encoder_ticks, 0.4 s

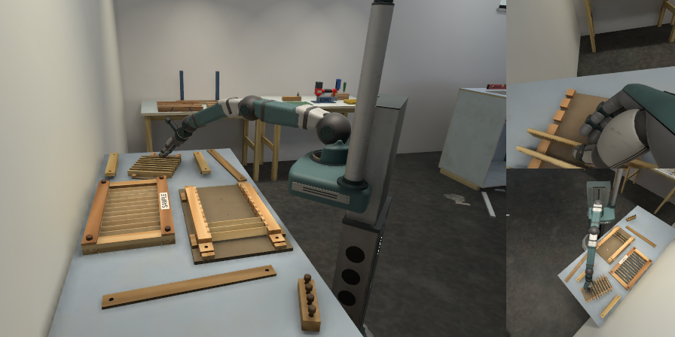R joints 6 80 36 23 77, 892 -57 47, 49 54 -69, 43 -83 -34, 13, tips 15 33 125, 21 61 125, 4 61 125. Torso joints 681. Base. Camera -219 1116 617, 43 -82 -37, -88 -48 5
2121,2963,2458,2305,2930,13,15,33,125,21,61,125,4,61,125,681,0,0,2048

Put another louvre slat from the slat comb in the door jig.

2121,2979,2442,2304,2930,14,16,33,125,21,61,125,4,61,125,681,0,0,2048
